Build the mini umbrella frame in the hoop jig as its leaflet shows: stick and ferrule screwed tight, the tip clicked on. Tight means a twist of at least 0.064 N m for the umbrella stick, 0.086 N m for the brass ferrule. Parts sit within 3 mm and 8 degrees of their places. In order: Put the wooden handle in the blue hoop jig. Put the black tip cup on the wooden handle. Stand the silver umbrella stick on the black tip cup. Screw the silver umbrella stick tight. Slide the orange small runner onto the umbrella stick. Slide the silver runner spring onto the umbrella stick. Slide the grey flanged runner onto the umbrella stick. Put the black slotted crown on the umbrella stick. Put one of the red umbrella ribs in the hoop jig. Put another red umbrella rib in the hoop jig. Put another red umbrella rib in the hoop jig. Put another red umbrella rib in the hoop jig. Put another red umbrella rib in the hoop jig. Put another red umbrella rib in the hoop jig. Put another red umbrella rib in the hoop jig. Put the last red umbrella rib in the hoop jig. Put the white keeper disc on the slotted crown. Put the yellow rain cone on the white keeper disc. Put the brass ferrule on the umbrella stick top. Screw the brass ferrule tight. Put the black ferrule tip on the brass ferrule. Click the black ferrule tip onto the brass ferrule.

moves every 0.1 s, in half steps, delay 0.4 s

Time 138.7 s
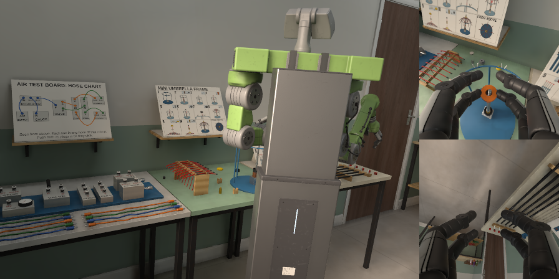C512 R715579665531588534416509554040t518472647i518527646m482527646r482473646e658578605 L574570689435558550561500579020t519518646i518482646m482481647r482519647e564566609

hold
L496504498m500524490
hold
hold
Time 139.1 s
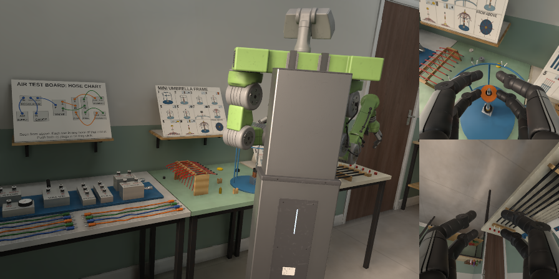C512 R715579665531588534416509554040t518472647i518527646m482527646r482473646e658578605 L574572690437561549561500579020t519518646i518482646m482481647r482519647e564566609

L499498498r500474489
hold
Lm500525490
hold
